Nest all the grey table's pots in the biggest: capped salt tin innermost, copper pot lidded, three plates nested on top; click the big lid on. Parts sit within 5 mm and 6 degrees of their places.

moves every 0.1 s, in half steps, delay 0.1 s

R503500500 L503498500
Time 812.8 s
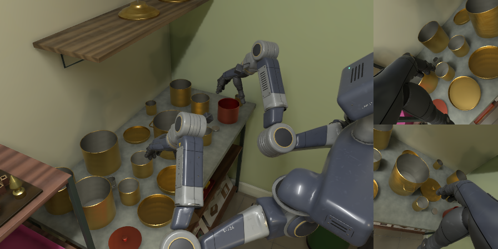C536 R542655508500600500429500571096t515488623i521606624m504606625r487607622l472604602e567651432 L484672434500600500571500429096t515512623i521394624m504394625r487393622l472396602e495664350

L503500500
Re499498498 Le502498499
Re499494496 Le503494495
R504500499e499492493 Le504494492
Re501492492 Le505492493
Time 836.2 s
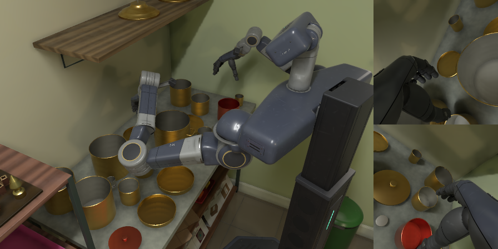C536 R546674587500600500418500557096t515488623i521606624m504606625r487607622l472604602e633665563 L452688519500600494545495411069t515495625i521412625m504409625r488410622l473409608e461664426

L418528455500492497500t500501500i500499500m500501500e503514462
L418530455499492498500e504514469
L417530456499492498500e504512476
L418528458499492498500e503510482
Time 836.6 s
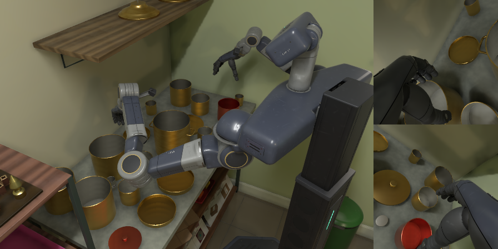C536 R546674587500600500418500557096t515488623i521606624m504606625r487607622l472604602e633665563 L434694510503600494550493414070t515496625i521411625m504410625r488410622l473409608e461667418

L424526459499492498500e503506485
L439520465500494500500
L454514475500496500500
L479508486
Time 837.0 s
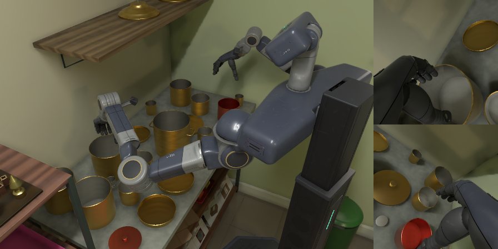C536 R546674587500600500418500557096t515488623i521606624m504606625r487607622l472604602e633665563 L419700502505600493554492416070t515496625i521411625m504410625r488410622l473409608e462669415

hold
hold
hold
hold
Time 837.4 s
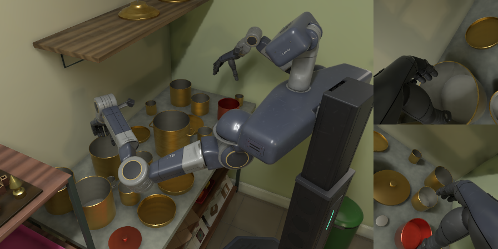C536 R546674587500600500418500557096t515488623i521606624m504606625r487607622l472604602e633665563 L419700502504600493554492416070t515496625i521411625m504410625r488410622l473409608e462669415

hold
hold
L503498500
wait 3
L500516497500498500500
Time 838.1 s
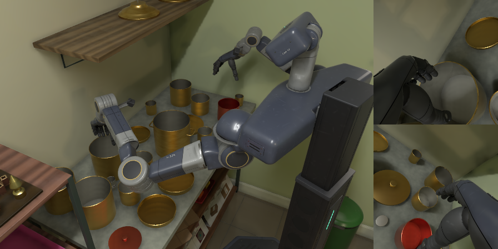C536 R546674587500600500418500557096t515488623i521606624m504606625r487607622l472604602e633665563 L419700502504600493554492416070t515496625i521411625m504410625r488410622l473409608e462669416

L498536497
L499552498
L500564497
L502568499e512530498
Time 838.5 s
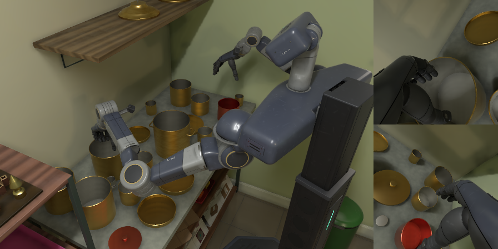C536 R546674587500600500418500557096t515488623i521606624m504606625r487607622l472604602e633665563 L418711502505600493555492417070t515496625i521411625m504410625r488410622l473409608e464675415

L502566499e510526500
L502554499
L502540499
L502520499
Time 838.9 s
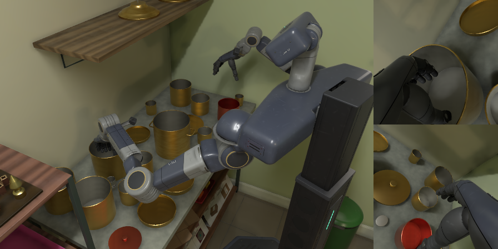C536 R546674587500600500418500557096t515488623i521606624m504606625r487607622l472604602e633665563 L418723502505600493555492417070t515496625i521411625m504410625r488410622l473409608e466680415

hold
L503498498
hold
Lt498509500i500494500m500491500r500491500
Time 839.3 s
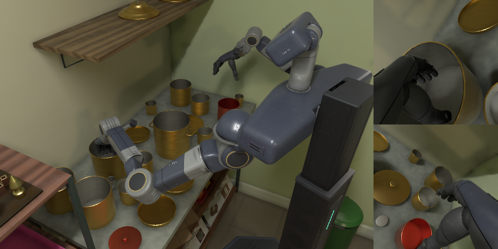C536 R546674587500600500418500557096t515488623i521606624m504606625r487607622l472604602e633665563 L419724502504600493555492417070t515496625i521411625m504410625r488410622l473409608e466680415

Lt497518498i500490499m500482499r499485498
Lt496524494i501483496m500482498r499483497
Lt497522491i503483495m501482496r498483495
Lt498519491i503483494m501482495r498483494
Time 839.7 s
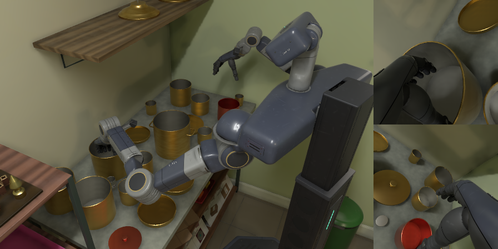C536 R546674587500600500418500557096t515488623i521606624m504606625r487607622l472604602e633665563 L418724502504600493555492417096t511516621i522394622m504390624r486390619l473409608e466680415

Lt500517491i502484493m500483494r498484493
Lt504514493i501484492m500483493r498484491
Lt508516491i501485490m500483492r497484491
Lt511518490i502486490m500483492r496485490
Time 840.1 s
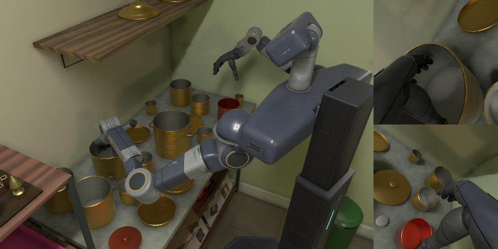C536 R547674587500600500418500557096t515488623i521606624m504606625r487607622l472604602e633665563 L419724502505600492555491417096t510515621i524378616m504380621r486380615l473409608e466680415

Li502486489m500483491r494485490
Lt509522488i503486489m500483491r493485490
Lt511522488i504486489m500483490r492485490
hold
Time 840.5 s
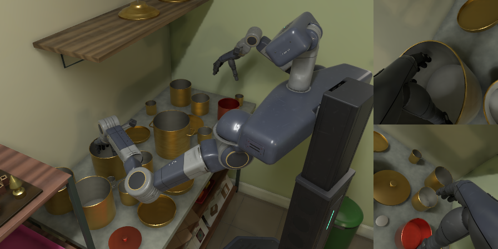C536 R546674586500600500418500557096t515488623i521606624m504606625r487607622l472604602e633665563 L419724501506599491555490417096t513511623i524374612m504373620r485377613l473409608e466680415

hold
L501490502
L503482500504498502500
L503482500
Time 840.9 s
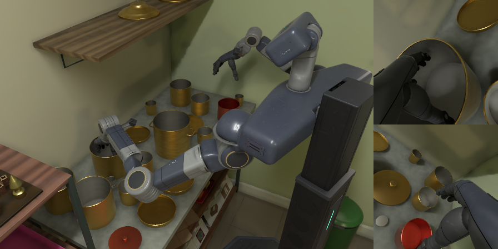C536 R546674587500600500418500557096t515488623i521606624m504606625r487607622l472604602e633665563 L419723502506599492555490417096t519507624i524370610m504369617r485374612l473409608e466679415

L502486499
hold
hold
L502490499
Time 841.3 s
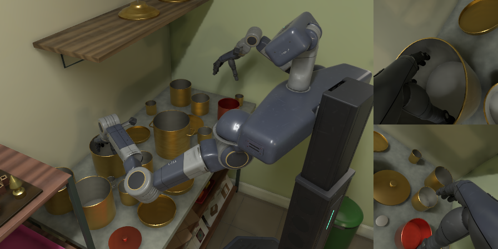C536 R546674587500600500418500557096t515488623i521606624m504606625r487607622l472604602e633665563 L419722502505600492555491417096t519506624i524370610m504369617r485374612l473409608e466679415

hold
hold
L502492499501500502500
hold
hold
